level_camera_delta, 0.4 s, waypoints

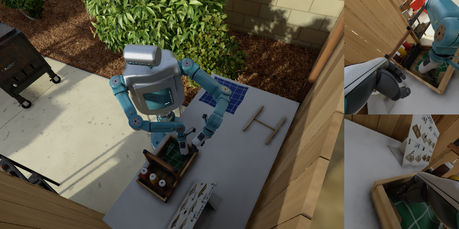R -87 1306 584, 11 99 -1, -8 0 -100, 0, tips 14 52 122, 24 46 124, 6 58 123. L -4 1121 548, 0 100 0, 81 0 58, 26, tips 15 -27 124, 21 -67 126, 4 -68 125. Base. Camera 1330, -12 81 58, 99 15 0

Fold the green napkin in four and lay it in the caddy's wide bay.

R497485500500500500501t506526486i495486493m500490495 L500500500500500500501t500500500i500501500m500501499 B500500500
